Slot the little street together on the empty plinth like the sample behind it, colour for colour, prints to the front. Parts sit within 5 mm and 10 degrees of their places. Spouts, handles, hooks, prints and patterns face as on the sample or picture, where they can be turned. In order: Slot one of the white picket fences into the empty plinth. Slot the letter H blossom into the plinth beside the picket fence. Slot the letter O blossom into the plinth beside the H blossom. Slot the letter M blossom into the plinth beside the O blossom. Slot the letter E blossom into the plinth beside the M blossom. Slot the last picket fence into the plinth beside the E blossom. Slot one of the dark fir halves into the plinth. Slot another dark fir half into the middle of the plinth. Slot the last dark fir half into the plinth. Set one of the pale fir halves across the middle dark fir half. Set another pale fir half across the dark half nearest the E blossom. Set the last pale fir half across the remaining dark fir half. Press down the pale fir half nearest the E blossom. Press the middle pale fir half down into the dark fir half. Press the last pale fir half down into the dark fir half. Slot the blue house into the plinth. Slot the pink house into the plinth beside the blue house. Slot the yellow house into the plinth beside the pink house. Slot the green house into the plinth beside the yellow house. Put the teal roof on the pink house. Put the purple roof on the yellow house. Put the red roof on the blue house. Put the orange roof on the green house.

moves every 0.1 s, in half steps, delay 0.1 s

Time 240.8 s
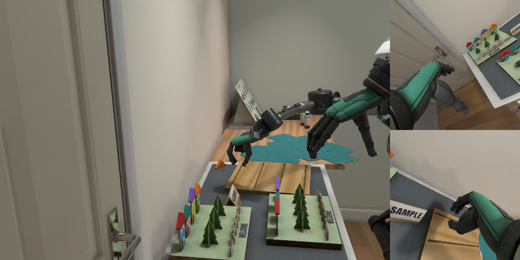C515 R535626597495598520414485550023t515528624i524566625m507566625r490541566l479539560e622579632 L574568442501600500598500481096t515512623i521394624m504394625r487393622l472396602e634590411

R479516614495510505500e532502535
R479518612495512505500e529504528
R479520612495512505500e526506524
R479522612497512505500e523506519
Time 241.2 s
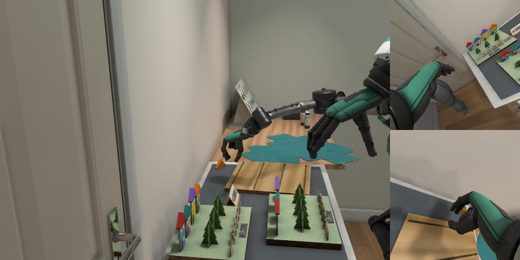C515 R531629617493598517418485556023t515528624i524566625m507566625r490541566l479539560e628581639 L574568442500600500598500481096t515512623i521394624m504394625r487393622l472396602e634590411

R479522612496512507500
R479522610496512507500
R482524609495510505500
R481524602497510505500
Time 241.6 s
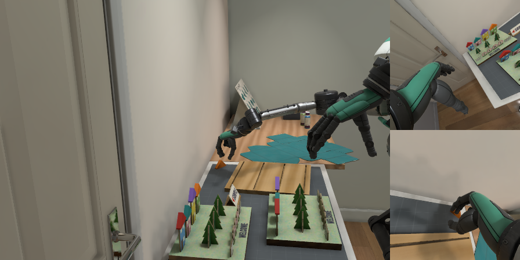C515 R526634640491598515424484563023t515528624i524566625m507566625r490541566l479539560e632582642 L574568442500600500598500481096t515512623i521394624m504394625r487393622l472396602e634590411

R484522589497510505500
R485522571499508506500
R490520547499504504500
R494516529500504502500
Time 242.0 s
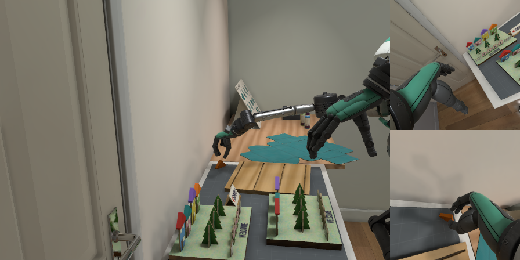C515 R522639660489599513429483568023t515528624i524566625m507566625r490541566l479539560e631585641 L574568442500600500598500481096t515512623i521394624m504394625r487393622l472396602e634590411

R498510512500502502500
R499504504
Re500492502
hold
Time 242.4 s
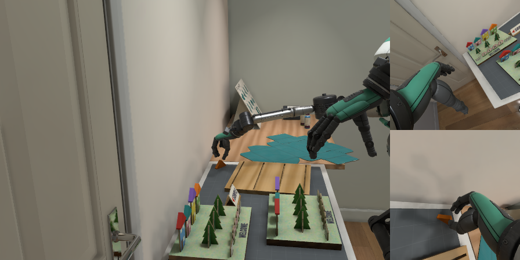C515 R522641662488598512430483569023t515528624i524566625m507566625r490541566l479539560e630586640 L574568442501600500598500481096t515512623i521394624m504394625r487393622l472396602e634590411

hold
hold
R499510504500502500500
R499522506
R499534506500502500500
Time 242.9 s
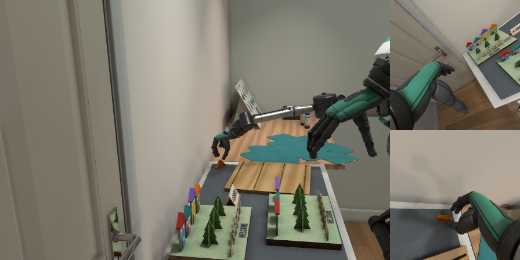C515 R521642663488598512430483569023t515528624i524566625m507566625r490541566l479539560e630585640 L574568442501600500598500481096t515512623i521394624m504394625r487393622l472396602e634590411

R499534504t500502500i500498500m500497500
R500530502t500504500i500496500m500495500
R500520500i500496500
Rt500504500i500496500m500495500
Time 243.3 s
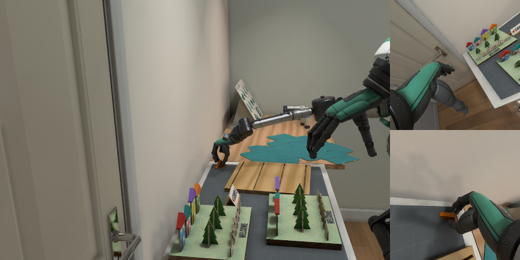C515 R521648663488598512431483570020t515529624i524564625m507563625r490541566l479539560e628588638 L574568442501600500598500481096t515512623i521394624m504394625r487393622l472396602e634590411

R502504500t500503500i500495500m500495500
Rt500503500m500495500
Rt500501500i500495500m500497500
Rt500502499i499499499m499498499
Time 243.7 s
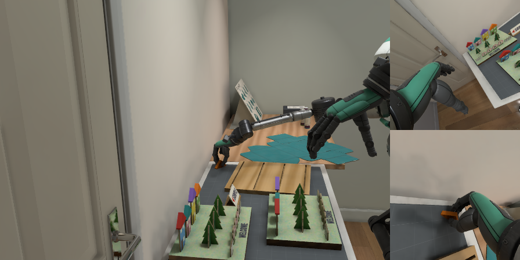C515 R521650663488598512431483570011t515532624i524559625m507558626r490541566l479539560e628589637 L574568442500600500598500481096t515512623i521394624m504394625r487393622l472396602e634590411

Rt501507498i499498499m499497498r500500498l500500498
Rt501513496i499496498m499495497r500500497l501500497
hold
R500498498i499494498m500494497r500500497l501501497
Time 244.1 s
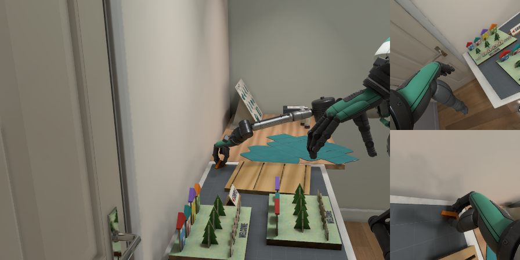C515 R521650664488598512431483570010t515533624i523558625m506557625r490541565l478539559e628589637 L574568442501600500598500481096t515512623i521394624m504394625r487393622l472396602e634590411

R501488494r500500497
R505478487500498502500m500494498l501500498
R515470468500494502500r500500497l500500498
R525468448500490500500
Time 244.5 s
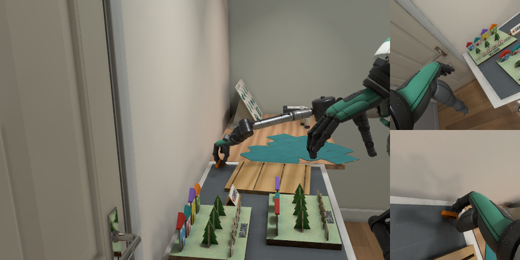C515 R522648662487598512431482570009t515534624i524558625m506557625r490541561l479540555e629588639 L574568442501600500598499481096t515512623i521394624m504394625r487393622l472396602e634590411

R533466427500488500500r500500497l500500498
R539464412498486500500e534480532
R541464400498482498500r500501498l500501498
R544466397498482498500
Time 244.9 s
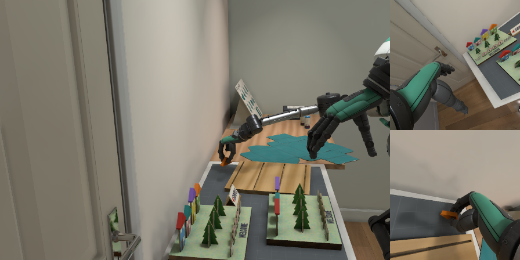C515 R528641649486598511425482564009t515534624i524558625m507557625r490540558l479539553e636585645 L574568442501600500598499481096t515512623i521394624m504394625r487393622l472396602e634590411

R544470395498482500500
R546470395498482500500r499501499l500501499
R546472393498482498500
R546472393498482498500e502486502
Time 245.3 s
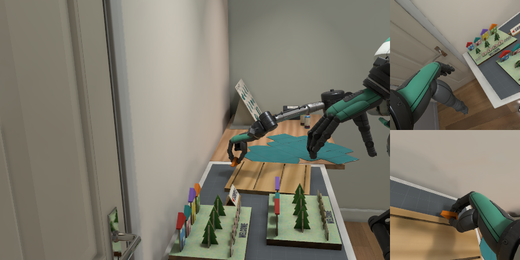C515 R537635628484598509418482554009t515534624i524558625m507557625r490541557l478541551e641584649 L574568442501600500598499481096t515512623i521394624m504394625r487393622l472396602e634590411

R545472393498482498500r500501499l500501500
R545474393498482498500
R545476393498482498500
R545476393498482500500
